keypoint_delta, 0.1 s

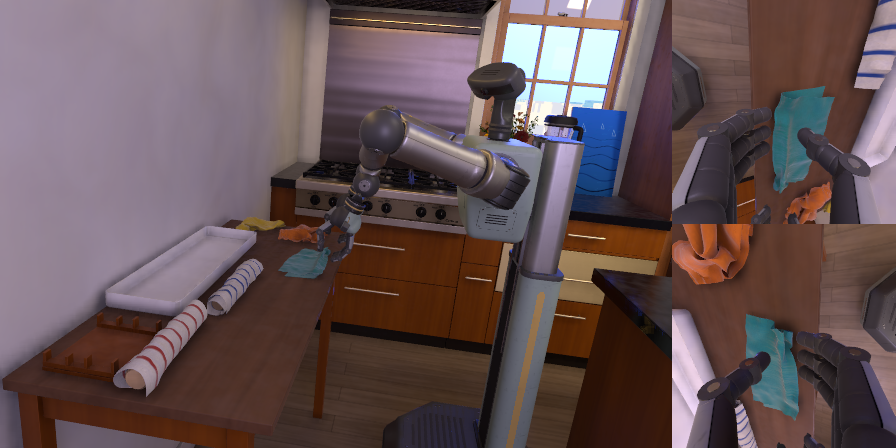R 38 462 1559, -37 93 6, 92 38 -13, 30, tips 0 -25 145, 23 23 146, 0 23 146, -23 24 147. L 18 462 1371, -39 92 7, -91 -39 13, 30, tips 0 25 145, 23 -23 146, 0 -23 146, -23 -23 147. Base. Camera 545, 2 27 96, 100 -8 0

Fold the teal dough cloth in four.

R499497501499499499507501498t500500500i500500500m500500500r500500500 L499496501498500499506503497t500500500i500500501m500500500r500500500 B500500500
